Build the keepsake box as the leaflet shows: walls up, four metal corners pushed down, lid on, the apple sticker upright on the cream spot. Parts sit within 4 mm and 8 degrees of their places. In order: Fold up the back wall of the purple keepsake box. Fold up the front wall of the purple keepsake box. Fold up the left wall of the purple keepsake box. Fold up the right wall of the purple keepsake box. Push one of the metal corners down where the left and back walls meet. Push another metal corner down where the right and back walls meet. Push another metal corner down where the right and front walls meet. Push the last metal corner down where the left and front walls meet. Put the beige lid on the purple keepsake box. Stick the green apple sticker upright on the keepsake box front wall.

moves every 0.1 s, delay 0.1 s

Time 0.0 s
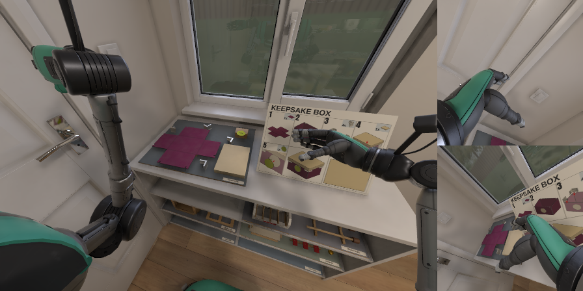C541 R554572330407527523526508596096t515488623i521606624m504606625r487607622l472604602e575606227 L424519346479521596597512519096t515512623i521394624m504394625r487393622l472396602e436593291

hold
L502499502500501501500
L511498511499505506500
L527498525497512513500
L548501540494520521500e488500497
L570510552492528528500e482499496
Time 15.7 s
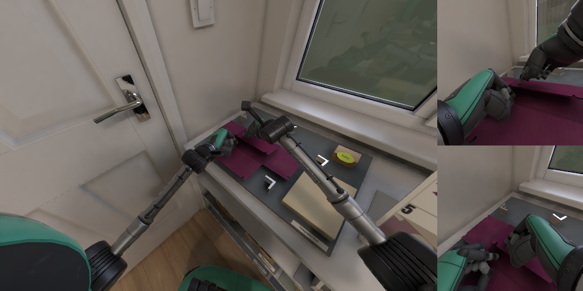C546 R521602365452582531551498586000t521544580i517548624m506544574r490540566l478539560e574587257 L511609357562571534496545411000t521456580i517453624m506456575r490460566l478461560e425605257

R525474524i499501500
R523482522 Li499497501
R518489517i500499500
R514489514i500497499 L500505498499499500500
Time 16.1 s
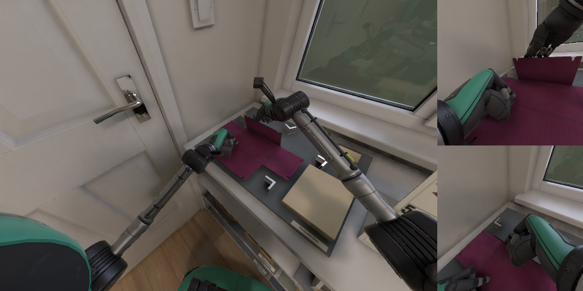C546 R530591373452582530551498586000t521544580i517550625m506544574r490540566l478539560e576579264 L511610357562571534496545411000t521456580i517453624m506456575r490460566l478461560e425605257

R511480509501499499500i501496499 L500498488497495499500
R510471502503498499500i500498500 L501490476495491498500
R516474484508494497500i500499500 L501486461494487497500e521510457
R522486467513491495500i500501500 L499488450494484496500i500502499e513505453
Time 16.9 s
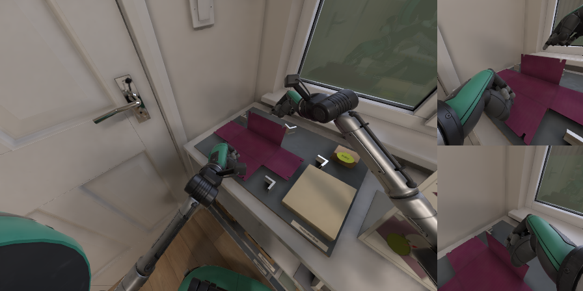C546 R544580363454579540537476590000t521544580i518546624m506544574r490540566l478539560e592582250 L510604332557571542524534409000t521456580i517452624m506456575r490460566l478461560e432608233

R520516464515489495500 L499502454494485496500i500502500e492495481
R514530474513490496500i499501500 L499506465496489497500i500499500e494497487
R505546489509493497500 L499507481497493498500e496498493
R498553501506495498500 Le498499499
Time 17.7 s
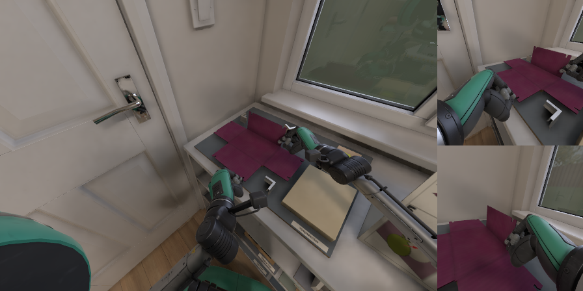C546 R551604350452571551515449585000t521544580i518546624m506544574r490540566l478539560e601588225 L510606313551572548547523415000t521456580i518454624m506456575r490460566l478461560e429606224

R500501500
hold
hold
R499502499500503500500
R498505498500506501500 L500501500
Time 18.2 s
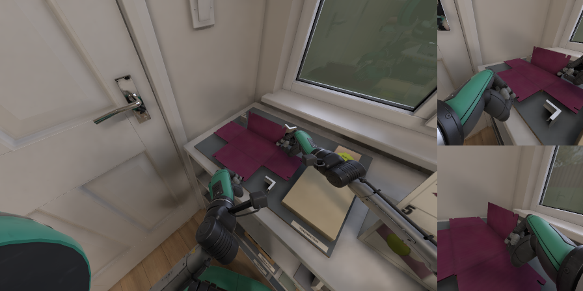C546 R551606350452571552515449585000t521544580i518547624m506544574r490540566l478539560e600588225 L510606313551572548547523415000t521456580i518452625m506456575r490460566l478461560e429606224

R499509497500507501500 L499507500
R500511498500505500500 L499513500501500499500
R500513499 L499517501
R500512500 L500515501
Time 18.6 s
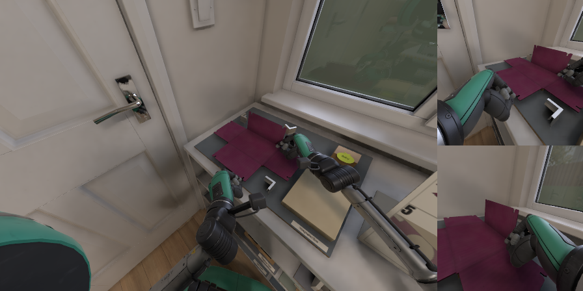C546 R551609349455570555522449583000t521544580i518547624m506544574r490540566l478539560e594595222 L509608313551571548547524415000t521456580i518452625m506456575r490460566l478461560e428605223

R500511500 L502509503
R500511501i499500500 L505504506
L505500506
L504497505
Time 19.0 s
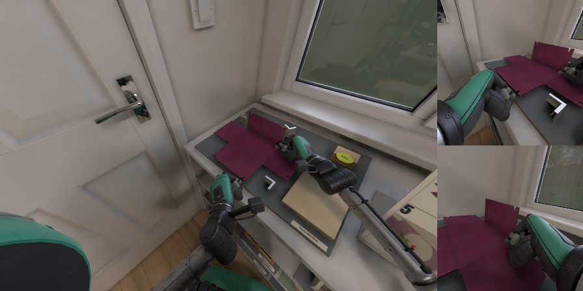C546 R551610350455569556522448582000t521544580i517549625m506544574r490540566l478539560e593596222 L510613314552571549547524415000t521456580i518452625m506456575r490460566l478461560e428605224

L502490503
Ri500499500 L503483503e506503506
L503480504i499499500e504504514
Ri500498499 L505479505e503505522
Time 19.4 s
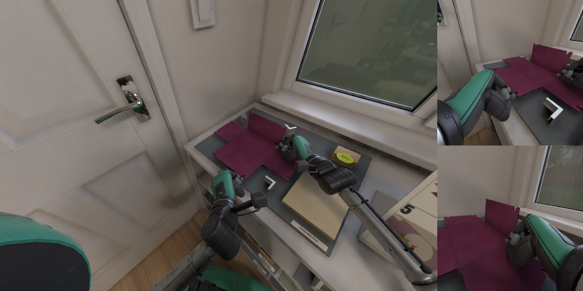C546 R551610350455569557522447582000t521544580i517549625m506544574r490540566l478539560e593596222 L511609315551571549547524415000t521456580i518453624m506456575r490460566l478461560e430606225

L507477508e507506527
Ri500497499 L511474512e512506535
L517474517e517505546
L521476522i499497501e520502553
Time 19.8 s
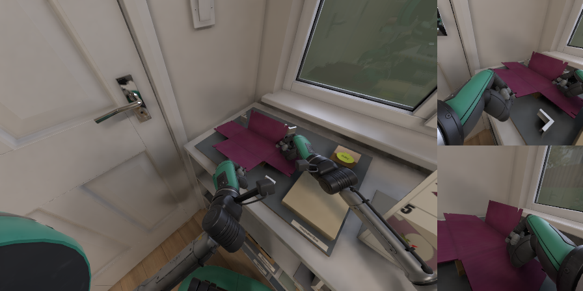C546 R551609350455569557522447582000t521544580i517550625m506544574r490540566l478539560e593596222 L514599317551571549547524415000t521456580i518455624m506456575r490460566l478461560e433608236

L523481523499500500500e521498550
Ri501494498 L523487523e520496542
L516494515i499496501e513496526
Ri501494498 L507498507i499496501
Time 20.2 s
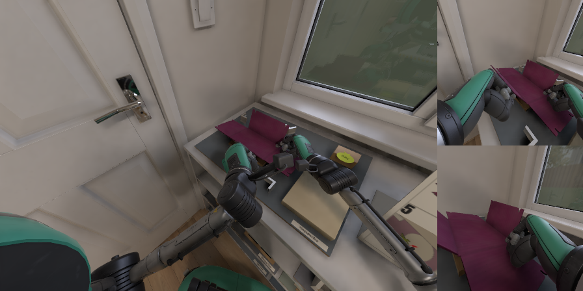C546 R551609350455569557522447582000t521544580i517550625m506544574r490540566l478539560e593596222 L522591325551571549547524415000t521456580i517454624m506456575r490460566l478461560e440608254

Ri501493498 L501500502
Li499495501
Ri501492497
Li499495502
Ri500494498 L498503497i499494502
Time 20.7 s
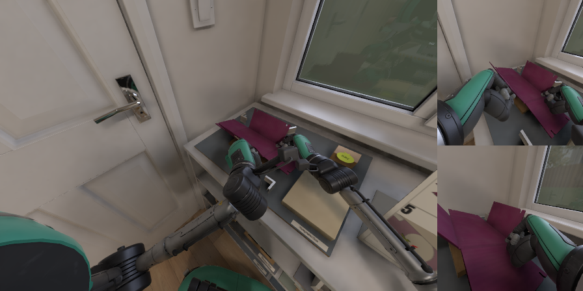C546 R551609350455569557523447582000t521544580i517549625m506544574r490540566l478539560e593595222 L523591326551571548547524415000t521456580i517453624m506456575r490460566l478461560e441607257

Ri501493498 L493507489i499495501
Ri500495498 L488512483500500500500
Ri501494498 L485516481i499498500
R499513499 L484520483i500499500
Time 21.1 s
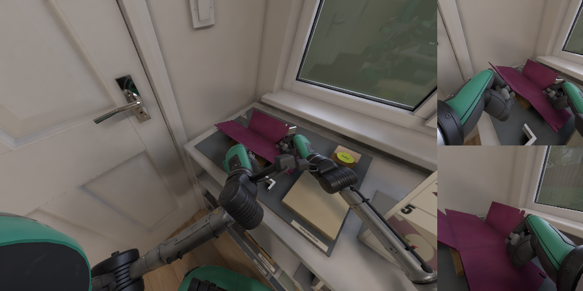C546 R551609350455569557522447582000t521544580i517548625m506544574r490540566l478539560e593595222 L520593322552571548547524415000t521456580i517448625m506456575r490460566l478461560e437608253

L485523486i500501500e471496486
R499511500 L487525490e473494489
R499510500i501492497 L491524493i500502500e479495491
R499508500498500500500 L494523496
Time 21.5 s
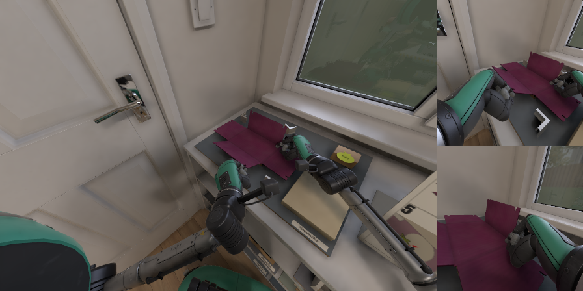C546 R551609350455569557522447582000t521544580i517549625m506544574r490540566l478539560e593596222 L514601315552571549547524415000t521456580i516448626m506456575r490460566l478461560e426606247

Ri501492497 L496522498
R499507500 L495519498i500504499
R499506500 L493515496
R499505500 L493509495i500502499
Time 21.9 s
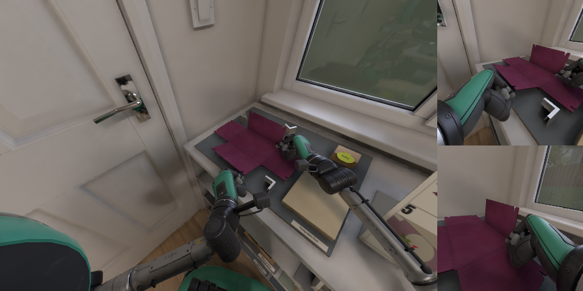C546 R551609350455569557523448582000t521544580i517549625m506544574r490540566l478539560e592596222 L512610314552571548547523415000t521456580i517450625m506456575r490460566l478461560e420605243

Ri501492497
Ri501492497
hold
L500501500
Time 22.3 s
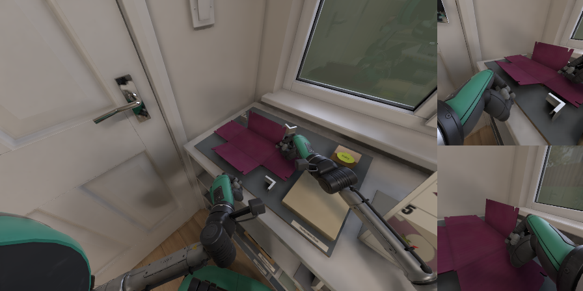C546 R551609350455570556523448582000t521544580i517547624m506544574r490540566l478539560e592596222 L510612312552571548547523415000t521456580i517452624m506456575r490460566l478461560e418604242

R499505499 L500500501
R499500499 L500495502
R498496497 L499488505
R490495491500498499500 L499486505
R483497486501497498500i500498499 L500487505
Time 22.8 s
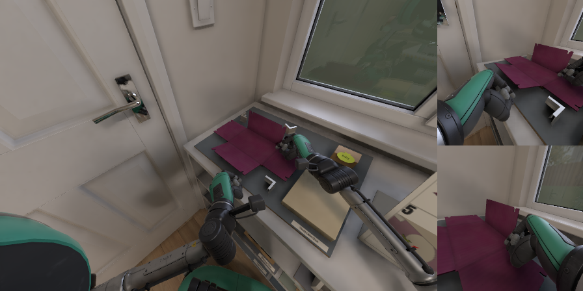C546 R550608349455570556522449583000t521544580i518543623m506544574r490540566l478539560e593595221 L510609313551571548548523415000t521456580i517452624m506456575r490460566l478461560e418604242

R485505488i500501500 L503492505e505501507
R493512495i500502501 L505496506
R499511500 L505499505
Ri500502501 L503498503
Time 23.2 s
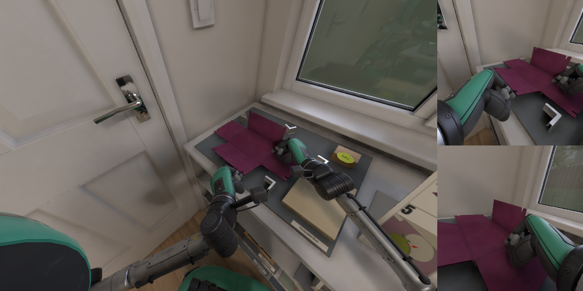C546 R546609345455570556520447582000t521543581i518544623m506544574r490540566l478539560e591597219 L511607316552571548547523415000t521456580i517452624m506456575r490460566l478461560e420605245

Ri499503501 L503493504i499497501
R500508501i499504501 L504487505
L507482507
Ri499504501 L510480510
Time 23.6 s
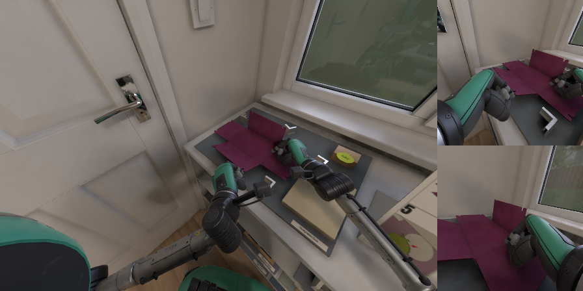C546 R546609345455570556520447582000t521544580i518546624m506544574r490540566l478539560e591597219 L512603317552571548547523415000t521456580i517450625m506456575r490460566l478461560e423606246

L515477514
L520477518i500499500e532504522
Ri499505501 L523479521e534502525
Re502498501 L525485523e530497531
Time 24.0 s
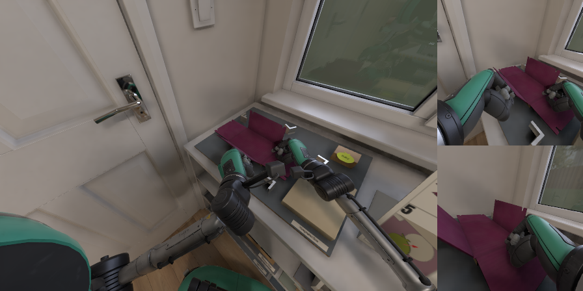C546 R546609345455570556520447582000t521544580i517547624m506544574r490540566l478539560e591597219 L519594322551571548547524415000t521456580i517450625m506456575r490460566l478461560e433607252

L526491524i501505499e522491537
Ri498505501 L527497525e516487540
Ri498505501 L525504525i501505498e513488534
L524510523e511488529
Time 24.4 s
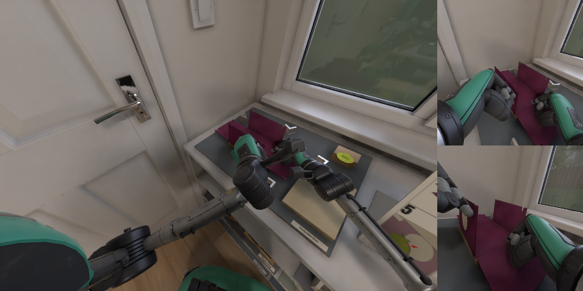C546 R546610345455570556519447582000t521544580i517548624m506544574r490540566l478539560e592597219 L529591332551571549547524415000t521456580i517453624m506456575r490460566l478461560e443605266

L522515521e510491520
R501506502 L520518519i500499500e510494512
R502502503 L514517514499500500500i499498501
R504497505 L509513509
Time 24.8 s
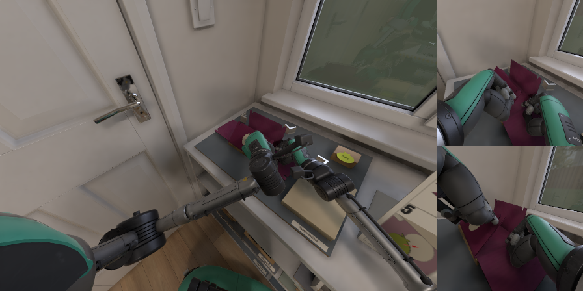C546 R546609345455570556519447582000t521544580i517548625m506544574r490540566l478539560e592597219 L537597339551571548547524415000t521456580i518456622m506456575r490460566l478461560e447601274

R509496509 L505510506i500499501
R513496512 L505510505i500501499
R511501510i500501500 L505513505i500502499
R506504505i500499500 L505516505
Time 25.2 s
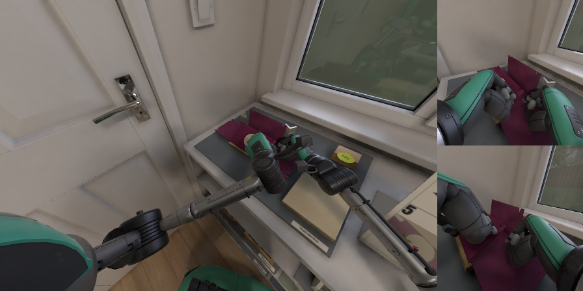C546 R549608348455570555519448583000t521544580i517548625m506544574r490540566l478539560e594595221 L539601341551571548547523415000t521456580i518456623m506456575r490460566l478461560e449601274

R502506502i500501500 L504517504i500499501
R501505500 L503515502i499496502
Ri500499500 L502510501
R500505500i499502501 Li499494502
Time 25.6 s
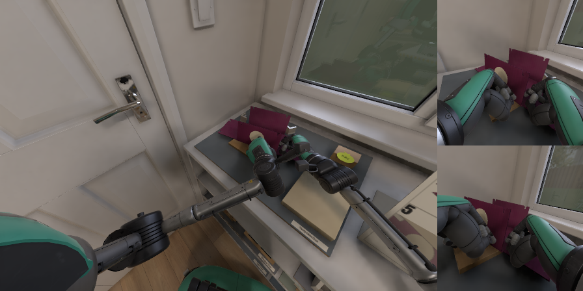C546 R550609349455570555519447583000t521544580i517551625m506544574r490540566l478539560e595594223 L541607343551571548547523415000t521456580i518457623m506456575r490460566l478461560e450601274

hold
Ri500497499
Ri501495498 Li500498501
Ri501493498 Li499498501
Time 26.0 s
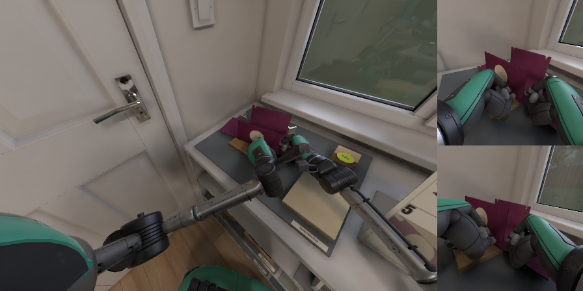C546 R550610349455570555519447583000t521544580i516552626m506544574r490540566l478539560e595594222 L541607343551571548547523415000t521456580i518455623m506456575r490460566l478461560e449601273

L493499498501500499500
Ri501494498 L480499492502500498500i499494502e477503495
Ri501493498 L466499491503499497500e463503492
L459500496504499496500i500499500e456501490
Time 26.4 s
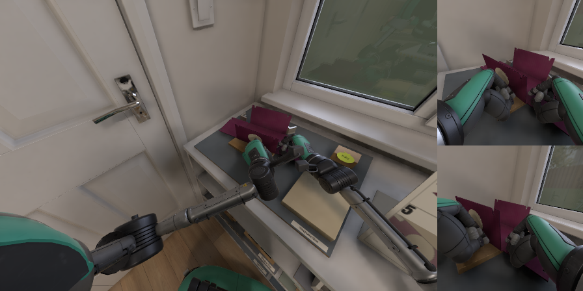C546 R550609349455570556519447582000t521544580i517550625m506544574r490540566l478539560e594594222 L536607341552570549548524415000t521456580i517451625m506456575r490460566l478461560e445602272

R497505497i501492497 L457502506504499496500i500502499e455497491
R493505493 L458504514504500496500e457494495
R489505489i501495498 L460504521504500496500e461491497
R487505488i501495498 L461504524504500496500e464489498
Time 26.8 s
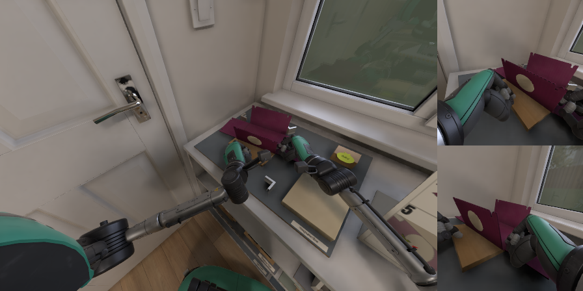C546 R549609348455570556520447582000t521544580i517547624m506544574r490540566l478539560e594594222 L519608344556564553550526417000t521456580i518454624m506456575r490460566l478461560e428601269

R487505488 L464503523503499497500e469488498
R487505488i501495498 L468504519503499498500i500498501e474490498
R487505487 L478503513502499498500
R487506487 L489501507501500499500
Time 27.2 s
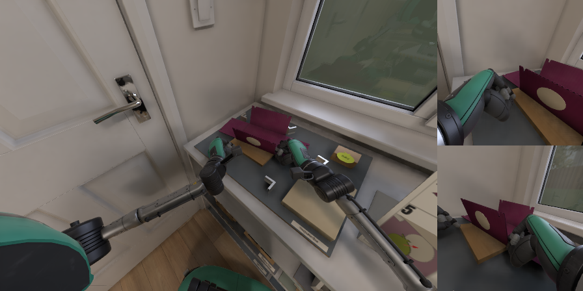C546 R545609344455570556520447582000t521544580i518547624m506544574r490540566l478539560e591597218 L506609352558559556552527419000t521456580i518454624m506456575r490460566l478461560e416597268

R487506488
R487505488
R487506487
R487506487i500496498
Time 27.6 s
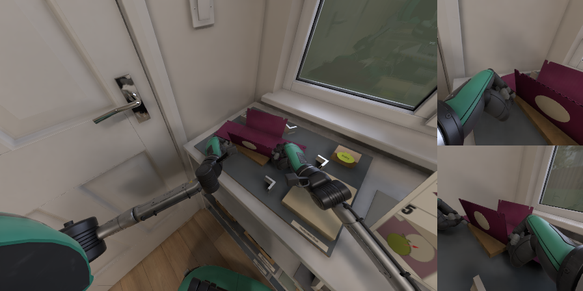C546 R540609339455570556520447582000t521544580i518547624m506544574r490540566l478539560e588599214 L504609353558558556551527419000t521456580i518452624m506456575r490460566l478461560e413596268

R489506490
hold
hold
Ri500496498 Li499499500
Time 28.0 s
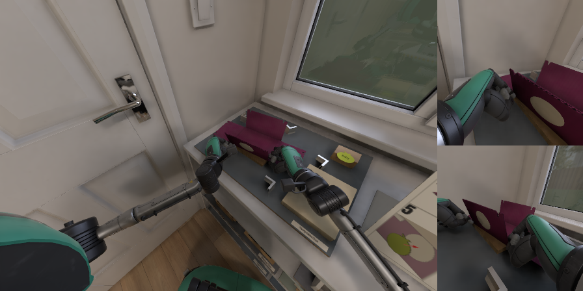C546 R538609337455570556520447582000t521544580i517547624m506544574r490540566l478539560e585601211 L504609353558558557552527419000t521456580i518452624m506456575r490460566l478461560e413596268

hold
R497506498
R494504496i500497498 L498500499
R490503494 L497500498i500498501
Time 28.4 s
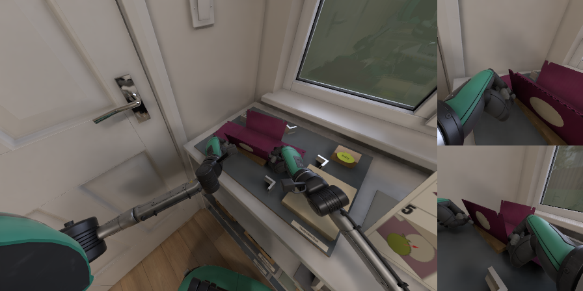C546 R537609336455570556520447582000t521544580i517547624m506544574r490540566l478539560e585601211 L504609353558558556552527419000t521456580i517454624m506456575r490460566l478461560e413596268

R488503493 L497500498
R488503492 L499500499
R488504493i500498499
R490503494i500499499 L500499498
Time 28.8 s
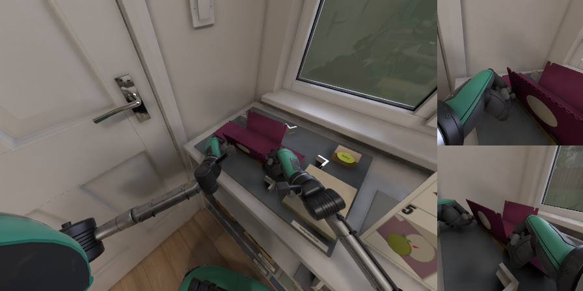C546 R534609334455570556520447582000t521544580i517546624m506544574r490540566l478539560e583602209 L504609352558558557552527419000t521456580i517452625m506456575r490460566l478461560e413596267

R499497500i500499499 L497495487499500501500
R510491509499499500500i500500499 L496491474498500502500
R522490519 L503486464497500503500
R529493525499499500500i499503501 L513483460497501504500e506505495
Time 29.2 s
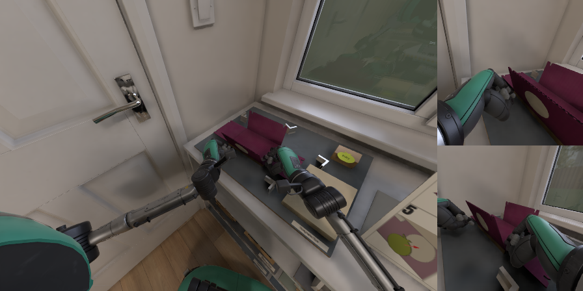C546 R535607335455570555519448583000t521543581i518544623m506544574r490540566l478539560e583602210 L503607345557560555551527418000t521456580i517452625m506456575r490460566l478461560e411595265

R532496527499498500500 L521481459496501504500e516509499
R531496527i499504501 L525480460496501505500e525511500
R527497523500499500500i500502501 L528480462495501505500e534514501
R521497517 L529480466496501504500e539514502
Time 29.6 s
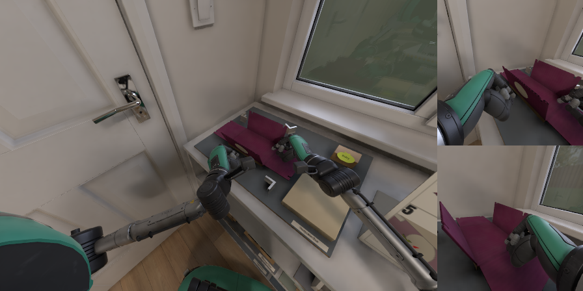C546 R547606346454571553517449584000t521543580i518546624m506544574r490540566l478539560e594595220 L510600329554566552549525416000t521456580i517452625m506456575r490460566l478461560e416599264

R512499509 L528483478496500503500e539511506
L525486490497500503500
L516492498
L506497499
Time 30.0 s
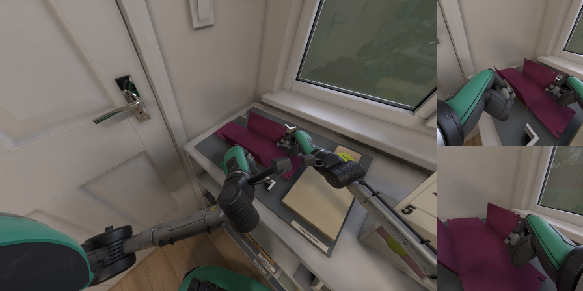C546 R551605349454571553517449584000t521544580i518547624m506544574r490540566l478539560e598591224 L521593322551571548548524415000t521456580i517452625m506456575r490460566l478461560e430603266

L500499500
hold
hold
R500505501500502501500
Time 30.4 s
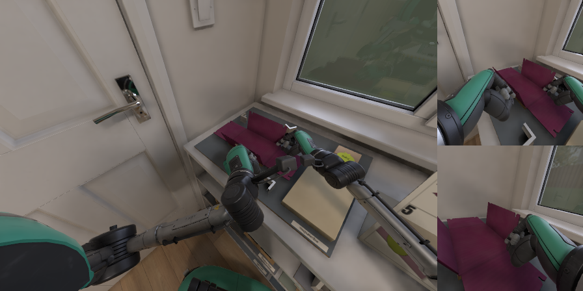C546 R551605349454571553517448584000t521544580i518547624m506544574r490540566l478539560e598591224 L521593322551571548547524415000t521456580i517452625m506456575r490460566l478461560e433603266

R500511502500504501500 L500499499500501499500
R500516501500504501500 L501499500
R500514500 L504498503
R500510500 L510496509
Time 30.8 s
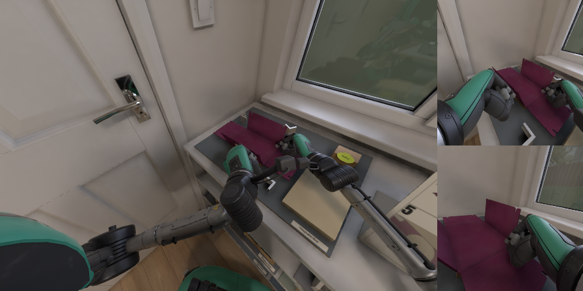C546 R551609350455570555521448583000t521544580i518548624m506544574r490540566l478539560e594594223 L522593322552571548547523415000t521456580i517452625m506456575r490460566l478461560e433603266

L516494515
Ri499500500 L520495520
R501508501498500500500i499499500 L522498523
L523503525e522496513
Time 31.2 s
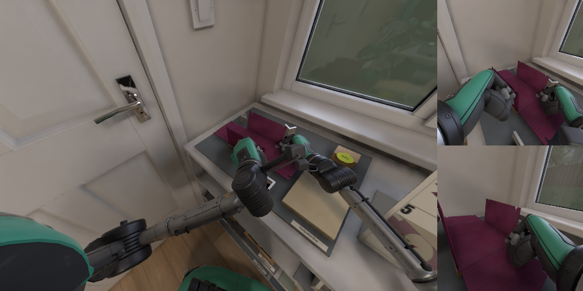C546 R551609350455569556521448582000t521544580i517548625m506544574r490540566l478539560e593595223 L528591328552571548547523415000t521456580i517452625m506456575r490460566l478461560e439603270

R501508501 L524509525i499500500e519495512
L523515524e516496509
Ri500498499 L521520522e514497505
Ri500497499 L517525519e510498503
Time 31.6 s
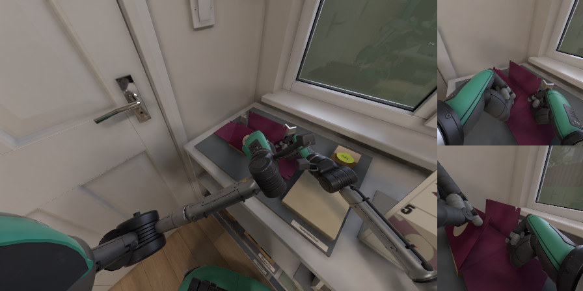C546 R551609350454569556522448583000t521544580i517549625m506544574r490540566l478539560e593595223 L537595338552571548547523415000t521456580i517453624m506456575r490460566l478461560e447601274

L514528515e507499501
L510527511
L506523507
L503514504i499499500
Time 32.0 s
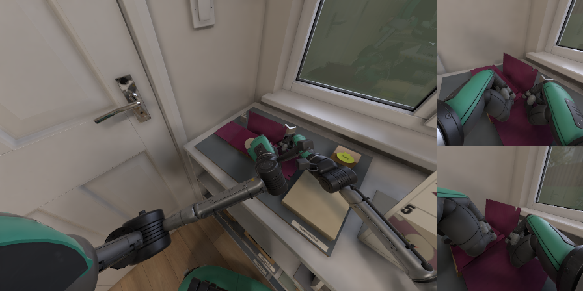C546 R551609350454569556522448583000t521544580i517549625m506544574r490540566l478539560e593595223 L542605343552571548547523415000t521456580i517453624m506456575r490460566l478461560e450601275

hold
Li499498501
Li499497501
Ri500496499
